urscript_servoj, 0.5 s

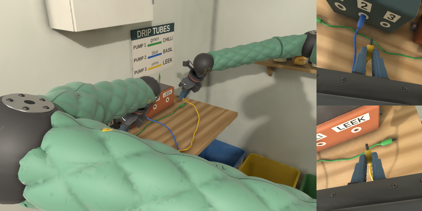R joints 111 53 -110 111 72 -69 -112, 835 -274 83, 50 -5 -86, -9 -100 0, 12. L joints 115 37 -115 111 -106 71 88, 816 122 82, 49 9 -87, 18 -98 0, 12. Torso joints 511. Base. Camera 236 611 541, 58 -69 -43, -76 -65 0
servoj([1.9353, 0.9177, -1.9175, 1.9348, 1.2574, -1.2047, -1.9603]) # right
rq_move(227) # right
servoj([2.0074, 0.6434, -1.9995, 1.9392, -1.8502, 1.2419, 1.5279]) # left
rq_move(227) # left
set_torso([0.511])
set_base([0.000, 0.000, 0.0000])

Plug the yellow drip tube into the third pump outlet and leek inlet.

servoj([1.8830, 0.8824, -1.9113, 1.8540, 1.2747, -1.1084, -2.1140]) # right
rq_move(254) # right
servoj([1.9576, 0.6183, -1.9999, 1.8591, -1.8647, 1.1443, 1.3746]) # left
rq_move(254) # left
set_base([0.000, 0.000, 0.0001])
